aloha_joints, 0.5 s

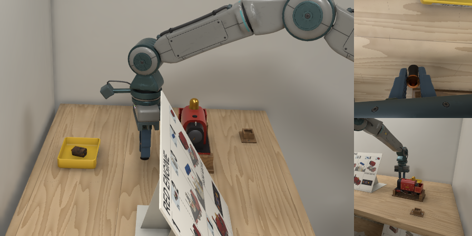R joints 42 61 9 57 -9 63 -23, 598 -410 881, 0 0 -100, -18 -98 0, 19. Torso joints 531. Camera 975 747 1499, -33 -85 -40, -94 34 5
[0.725, 1.066, 0.157, 0.996, -0.153, 1.093, -0.395, 0.17, 0.531]

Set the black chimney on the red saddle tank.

[0.906, 0.897, 0.410, 1.153, -0.348, 1.158, -1.410, 0.10, 0.530]
